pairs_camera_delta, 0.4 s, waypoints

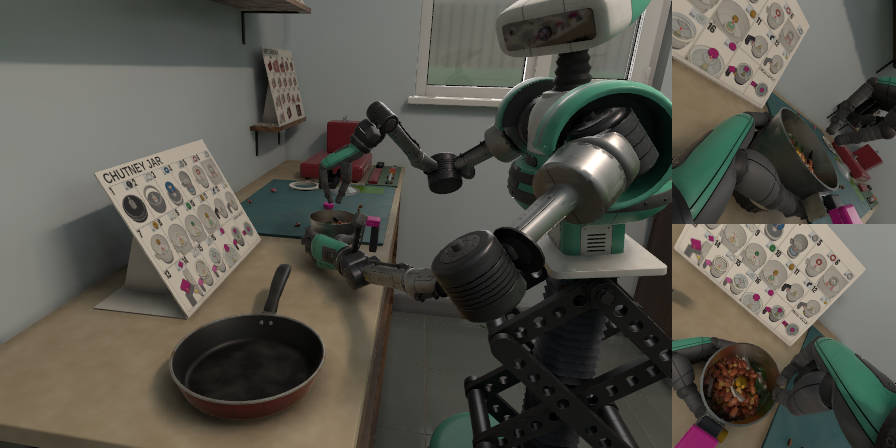R -4 -64 1129, -3 95 32, -100 -5 7, 0, tips 15 38 125, 16 56 126, 7 44 75, -10 40 66, -21 39 60. L -3 24 1113, 22 -25 94, 98 8 -20, 96, tips 13 8 124, 21 -111 120, 3 -106 124, -13 -103 122, -28 -101 104. Base. Camera 1244, 3 -95 -32

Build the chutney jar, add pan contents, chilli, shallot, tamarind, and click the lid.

R: position x=+0 y=+0 z=+0 rotation rx=+0.1 ry=-0.3 rz=+0.1 thumb thumb_x=+0 thumb_y=+0 thumb_z=+0 index index_x=+0 index_y=-1 index_z=+0 middle middle_x=+0 middle_y=+0 middle_z=+0 ring ring_x=+0 ring_y=+0 ring_z=+0 little little_x=+0 little_y=+0 little_z=+0 | L: position x=-1 y=-1 z=-1 rotation rx=+0.0 ry=+0.3 rz=+0.2 grip=-9 thumb thumb_x=+2 thumb_y=-34 thumb_z=+3 index index_x=-1 index_y=+17 index_z=+5 middle middle_x=+2 middle_y=+15 middle_z=+1 ring ring_x=+1 ring_y=+4 ring_z=+1 little little_x=+0 little_y=+0 little_z=+0 | base forward=+0 left=+0 turn_left=+0.0
